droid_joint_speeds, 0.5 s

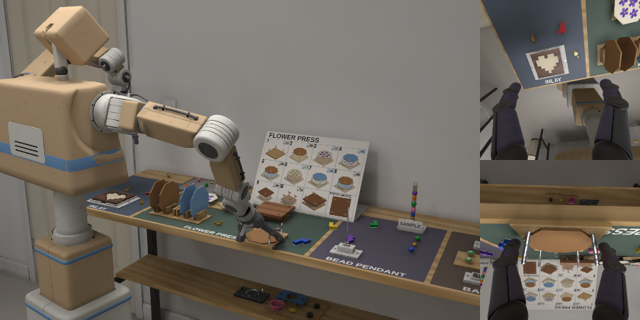R joints 73 83 -129 104 9 -13 -5, 384 -478 25, 67 12 -73, -15 99 2, 126, tips 0 -74 147, 0 73 147. L joints 124 20 -111 106 -73 28 -96, 370 176 261, 0 0 -100, 0 -100 0, 126, tips 0 75 146, 0 -74 147. Torso joints 594. Base. Camera -870 -1413 692, 75 61 -26, 63 -78 -1

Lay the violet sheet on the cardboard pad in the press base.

[0.13, 0.13, 0.10, 0.15, -0.24, -0.03, -0.01, 0.00, 0.000, 0.000, 0.000, 0.000, 0.000, 0.000, 0.00, 0.00, 0.00, 0.00, 0.00, 0.00, 0.00, 0.00, 0.000, 0.000, 0.000, 0.000, 0.000, 0.000, 0.000, 0.000, 0.000, 0.000]
